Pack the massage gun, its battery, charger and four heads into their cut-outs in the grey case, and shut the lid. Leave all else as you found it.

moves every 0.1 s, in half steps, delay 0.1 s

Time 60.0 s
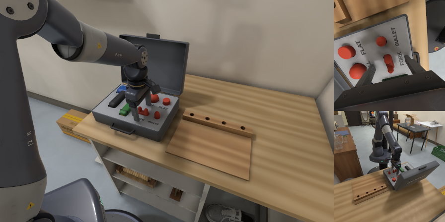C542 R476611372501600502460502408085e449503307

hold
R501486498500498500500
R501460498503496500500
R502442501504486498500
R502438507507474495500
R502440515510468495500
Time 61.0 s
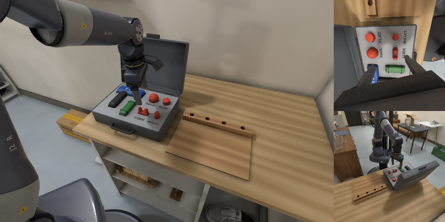C542 R477591377505599511490511401085e445498299

R505448534509466489500
R505450537509466489500
R505452539509466489500
R508454542508466488500
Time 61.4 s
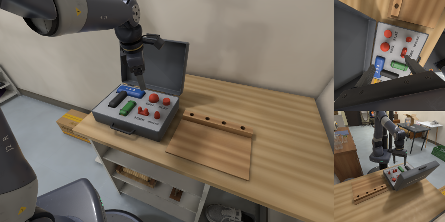C542 R478580384508598519517518403085e444498297

R509454545506466487500
R507456546508466485500
R507458546509466487500
R507460546508466485500
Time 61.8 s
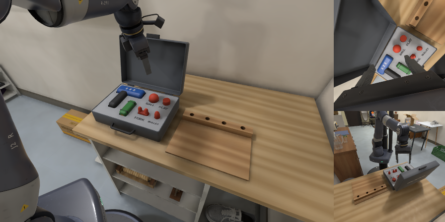C542 R480570394512596526543519412085e445499300

R509460548508468485500
R507460549508468485500
R509462550506468484500
R507464549506468481500
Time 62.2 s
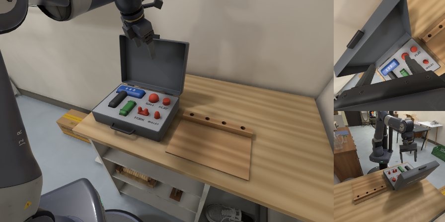C542 R482562405514593534566517427085e446502305

R508466552506468481500
R508466552506468481500
R509466553506468481500
R507468549505472483500
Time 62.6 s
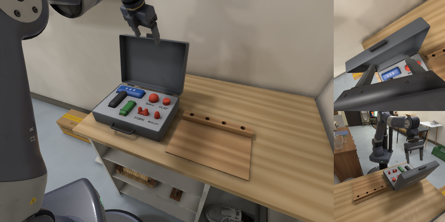C542 R484554417518589541583509445085e447506312

R507472543505480486500
R503480530504488493500
R502490513
R502496501501498498500
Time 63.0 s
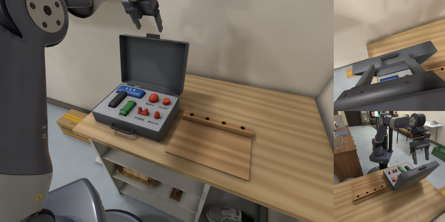C542 R485549426520586546591501460085e448511319

R500498497501500498500
hold
hold
hold
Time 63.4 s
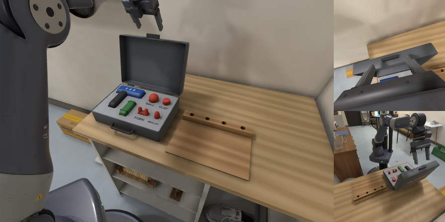C542 R485548427520586547592500460085e449511319

R505518507
R510538516
R511542518
R508528512
R503514505
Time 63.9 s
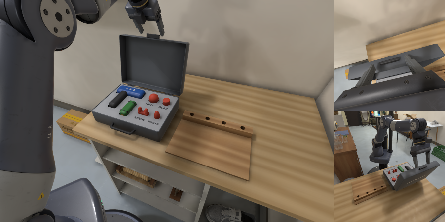C542 R487555430520586547592500460085e450514322

R500504500
R500498497
hold
hold
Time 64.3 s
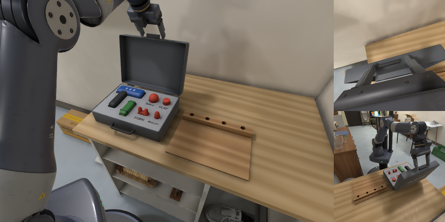C542 R487557431520586547592500460085e450514323

hold
R500498497500500500470
hold
hold
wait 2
